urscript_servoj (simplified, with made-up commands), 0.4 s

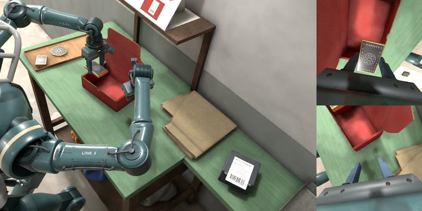R joints 111 56 -94 101 -72 77 -28, 496 -209 950, 23 34 -91, 94 -31 12, 50. L joints 114 15 -106 76 -65 88 -31, 508 50 923, -1 1 -100, -100 -4 0, 57. Torso joints 241. Base. Camera -112 -774 1780, 56 41 -72, 67 -73 11
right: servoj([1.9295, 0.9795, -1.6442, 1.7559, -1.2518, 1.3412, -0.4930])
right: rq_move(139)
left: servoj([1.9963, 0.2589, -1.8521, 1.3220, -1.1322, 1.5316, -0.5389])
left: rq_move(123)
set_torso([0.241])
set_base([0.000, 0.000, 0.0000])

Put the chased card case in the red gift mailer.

left: servoj([1.9110, -0.0414, -1.8310, 0.9876, -1.1400, 1.5446, -0.5555])
left: rq_move(146)
set_base([0.000, 0.000, -0.0003])
